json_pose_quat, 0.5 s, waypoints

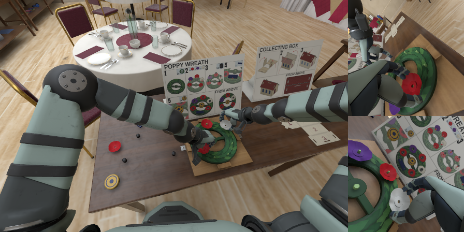R 489 -272 69, 0 0 -100, 93 37 0, 50, tips 13 7 105, 20 69 106, 5 71 105, -8 36 48. L 377 -142 67, 0 0 -100, -39 92 0, 50, tips 13 -7 105, 20 -70 105, 5 -70 105, -8 -36 48. Base. Camera 130 -6 604, 62 -3 -79, -5 -100 0
{"right": {"position": [0.489, -0.272, 0.069], "rotation": [0.000, 0.560, 0.828, 0.002], "gripper": 0.050, "thumb": [0.013, 0.007, 0.105], "index": [0.020, 0.069, 0.106], "middle": [0.005, 0.071, 0.105], "ring": [-0.008, 0.036, 0.048]}, "left": {"position": [0.377, -0.142, 0.067], "rotation": [0.001, 0.200, -0.980, 0.002], "gripper": 0.050, "thumb": [0.013, -0.007, 0.105], "index": [0.020, -0.070, 0.105], "middle": [0.005, -0.070, 0.105], "ring": [-0.008, -0.036, 0.048]}, "base": [0.000, 0.000, 0.000]}

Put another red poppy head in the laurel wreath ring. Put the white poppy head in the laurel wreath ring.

{"right": {"position": [0.488, -0.271, 0.054], "gripper": 0.036, "thumb": [0.013, 0.015, 0.104], "index": [0.020, 0.065, 0.105], "middle": [0.005, 0.068, 0.104], "ring": [-0.008, 0.035, 0.049]}, "left": {"position": [0.377, -0.141, 0.055], "rotation": [-0.004, 0.200, -0.980, -0.002], "gripper": 0.036, "thumb": [0.014, -0.015, 0.104], "index": [0.020, -0.067, 0.105], "middle": [0.005, -0.067, 0.105]}}
